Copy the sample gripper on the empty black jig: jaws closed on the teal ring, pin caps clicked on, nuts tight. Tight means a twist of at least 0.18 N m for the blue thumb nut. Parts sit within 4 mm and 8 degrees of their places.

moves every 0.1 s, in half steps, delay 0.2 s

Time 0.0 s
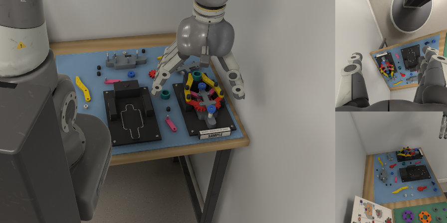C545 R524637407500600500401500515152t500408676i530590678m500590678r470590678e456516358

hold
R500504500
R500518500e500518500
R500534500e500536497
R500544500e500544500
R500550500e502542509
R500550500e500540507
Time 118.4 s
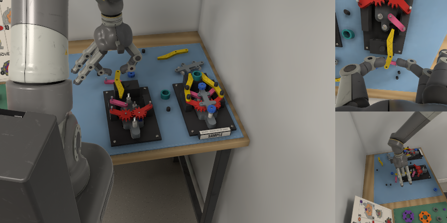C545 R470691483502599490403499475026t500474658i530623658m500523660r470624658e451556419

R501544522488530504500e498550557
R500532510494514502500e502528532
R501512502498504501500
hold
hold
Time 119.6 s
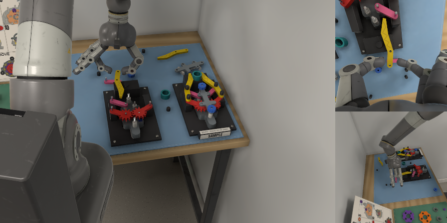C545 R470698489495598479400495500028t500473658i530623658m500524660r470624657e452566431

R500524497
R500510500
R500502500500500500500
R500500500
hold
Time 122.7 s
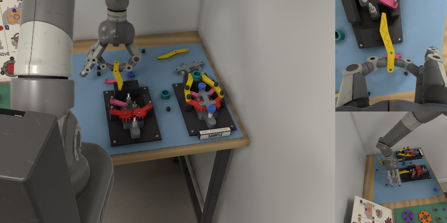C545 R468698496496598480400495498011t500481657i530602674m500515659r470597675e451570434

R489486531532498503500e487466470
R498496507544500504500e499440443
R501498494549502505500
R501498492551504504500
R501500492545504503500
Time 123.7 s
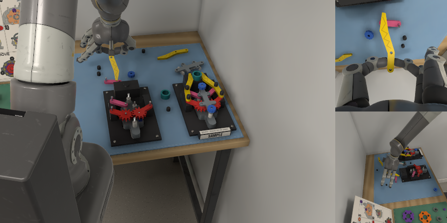C545 R464693510493593537400495493011t500481657i530602674m500515659r470595676e458556419

R504492476506500501500
R501486472507500500500
R501482469500500500500
R503478468491500502500
R502476466484498499500
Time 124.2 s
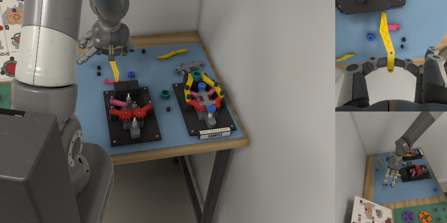C545 R464691505493591542400495493011t500481657i530602674m500515659r470595676e461553413

R503476465482498499500
R504478462479500499500
R504480456476500498500
R503484452476498498500
R504490449475498497500
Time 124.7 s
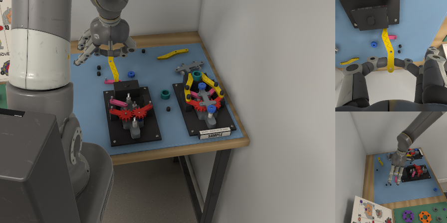C545 R465685495493595529400494493011t500480658i530602674m500515659r470595676e456549407

R507496450475500497500
R505500451475500497500
R503506452473498498500e485506514
R503512455473498498500
R503518458473500498500
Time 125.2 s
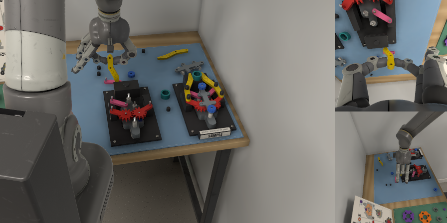C545 R466683482494599510400495493011t500480658i530602674m500515659r470595676e453547404

R504522456473500498500
R504526459473498498500
R503532465475498497500
R502532473478500497500
R500530477480500497500
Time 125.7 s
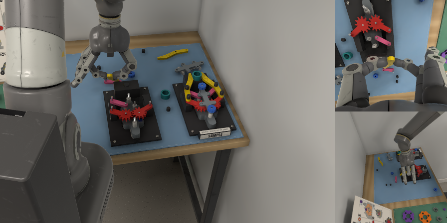C545 R467688468496599484400495493011t500480658i530602674m500515659r470595676e451551411

R501526484484500499500
R501522489487500500500
R501514492490500500500
hold
hold
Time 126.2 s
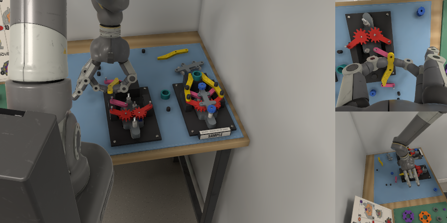C545 R467695463497595468400495494011t500480658i530602674m500515659r470595676e450557421

R500498500502500499500
R502486496506500501500t500507496i500507495m500489495r500502499
R503474490513500500500t500510494m500485492
R504474479527500499500i500507496m500485492r500501500
R505484471540498499500t500510495m500484492r500499501
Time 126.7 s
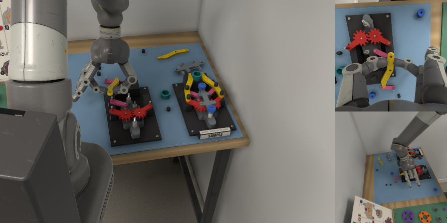C545 R467695462497594467400495493011t500481657i530602674m500515659r470595676e450557420

R507498470544498501500i500505497
R508510474538500501500
R505522484523500500500
R501530494510500500500
R500522500
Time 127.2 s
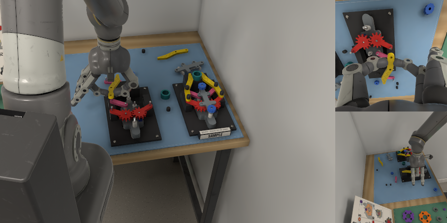C545 R469693456498600500400498492010t500481657i530607671m500514659r470595676e453545399

hold
hold
hold
hold
R500500500505498504500
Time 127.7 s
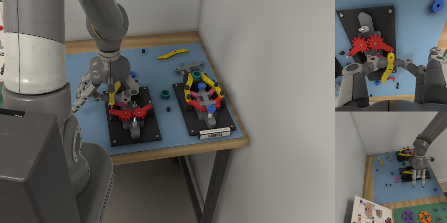C545 R469697455498600504400498492010t500481657i530608671m500514659r470595676e454545400

R499502498512498506500
R499510498515498506500
R500516500514498505500
R500516500
R500514500
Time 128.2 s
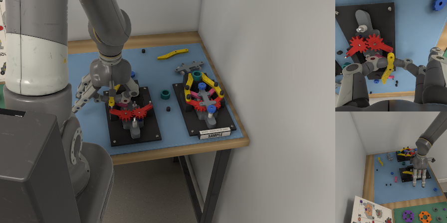C545 R469698455494599511401495490010t500481657i530608671m500514659r470595676e457545398

R500508500501500502500
hold
hold
hold
Rt500508497m500488494
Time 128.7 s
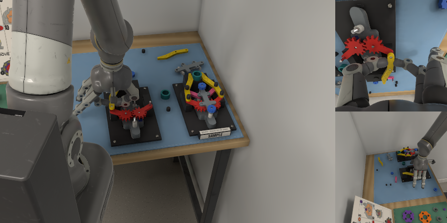C545 R469701455493599514401494489010t500481657i530608671m500514659r470595676e460546400

Rt500503499m500496498
Rt500499500m500501500
Rt500498500m500502500
Rt500496499m500502499
Rt500496500m500503500
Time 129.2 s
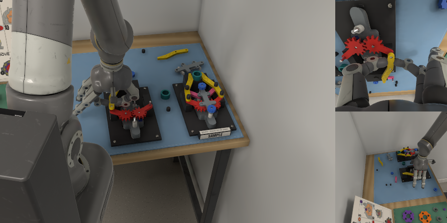C545 R469701455493599514401494489013t500480658i530608671m500516660r470595676e460546400

Rt500495500i500508494m500506500r500514492
Rt500498500i500507495r500519489
Ri500513490m500503500r500522486
Ri500510492r500516488
Rt500500501i500505495r500511492
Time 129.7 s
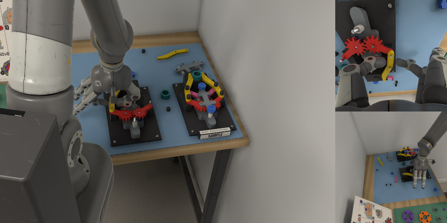C545 R469701455493599514401494489023t500475657i530612667m500522660r470610668e460546400

Ri500506495r500506495
hold
R500496500r500501499
R500482500i500501499r500501499
R498466501t500501500
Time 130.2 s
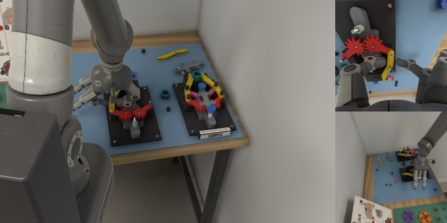C545 R469701455493599514401494489024t500475658i530624658m500522660r470624658e460546400

R498448507t500504498i500499500m500495498r500498502
R494446522496498498500t500501500i500501499m500499500r500501500
R487468555492498496500t500504499i500500499m500494498r500497502
R478490590491498495500t500499501i500504496m500501501r500501499e478522563
R473502609488496494500t500503499i500502498m500495498r500499501e472534585
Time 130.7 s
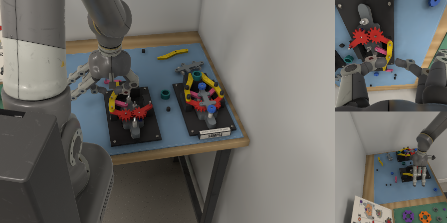C545 R468690457493599514401495489019t500477657i530621661m500520659r470624658e456543392

R473508612488496494500t500499500i500505495m500501501r500504496
R476526610490498493500t500503499i500503497m500496499r500502498
R478548595491498495500t500500501m500502502r500504497
R483562563i500503497
R492558532499500498500i500503497
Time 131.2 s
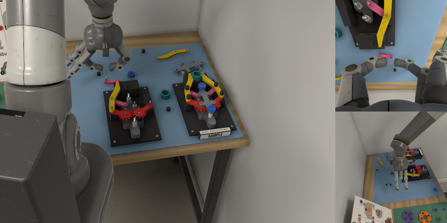C545 R462692485499600503401499487016t500478657i530619662m500517659r470621660e450553414

R499534511502500499500r500501499
hold
R500500497
Ri500506495
hold
